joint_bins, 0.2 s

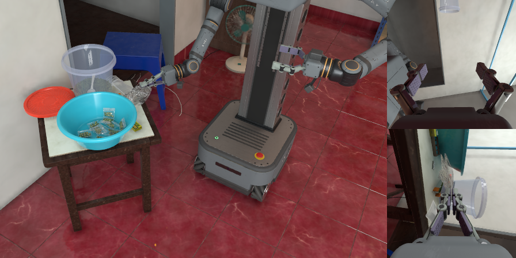R joints -31 9 79 -124 -41 57, 360 -390 582, 85 -50 -15, 13 -8 99, 2. L joints -27 66 119 155 -55 75, 367 145 912, 15 -99 0, 99 15 0, 106. Torso joints 598. Camera 1461 429 1538, -67 -34 -66, -50 86 6

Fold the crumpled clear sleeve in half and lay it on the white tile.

131 130 125 129 129 129 11 128 128 128 128 128 128 255 128
